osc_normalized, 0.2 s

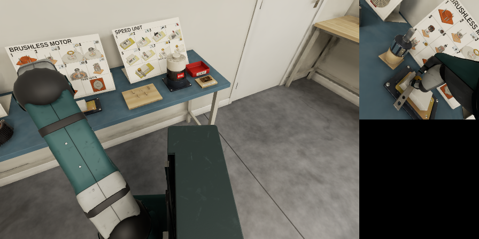R 473 -548 63, 1 -1 -100, 58 -81 2, 7, tips 20 32 124, 16 63 125, 7 45 69. Base. Head -92 48. Camera -62 95 641, -3 -67 -74, -100 4 0

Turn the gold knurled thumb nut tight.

[-0.003, 0.001, -0.001, 0.000, 0.000, 0.000, 0.66, -0.001, -0.012, 0.001, -0.004, 0.011, 0.001, 0.000, 0.000, 0.000, -0.002, 0.000, -0.005, 0.000, 0.000]
